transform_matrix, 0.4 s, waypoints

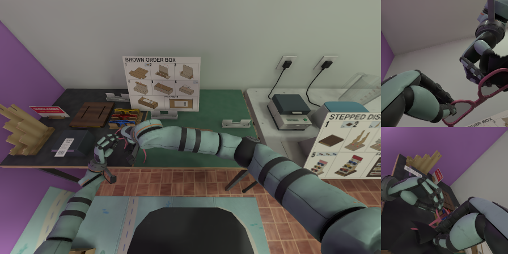R 413 238 885, 9 25 -96, 57 78 25, 0, tips 11 31 105, 18 40 105, 4 40 105. L 436 307 873, 83 -56 2, -5 -11 -99, 0, tips 13 -34 105, 18 -44 106, 4 -45 105. Base. Head 0 45. Camera 149 0 1340, 59 0 -81, 0 -100 0
right matrix: -0.815 0.573 0.093 0.413 0.576 0.779 0.247 0.238 0.069 0.255 -0.965 0.885; gripper: 0.000; thumb: 0.011 0.031 0.105; index: 0.018 0.040 0.105; middle: 0.004 0.040 0.105
left matrix: -0.558 -0.048 0.829 0.436 -0.822 -0.108 -0.559 0.307 0.117 -0.993 0.021 0.873; gripper: 0.000; thumb: 0.013 -0.034 0.105; index: 0.018 -0.044 0.106; middle: 0.004 -0.045 0.105
base: 0.000 0.000 0.000
head: 0.001 0.786

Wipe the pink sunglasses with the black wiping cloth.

right matrix: -0.814 0.573 0.092 0.399 0.576 0.779 0.247 0.208 0.070 0.254 -0.965 0.924; thumb: 0.014 0.042 0.101; index: 0.017 0.032 0.102; middle: 0.004 0.037 0.104
left matrix: -0.558 -0.048 0.829 0.436 -0.822 -0.109 -0.559 0.307 0.118 -0.993 0.021 0.873; gripper: 0.001; thumb: 0.019 -0.061 0.090; index: 0.016 -0.025 0.096; middle: 0.004 -0.036 0.101
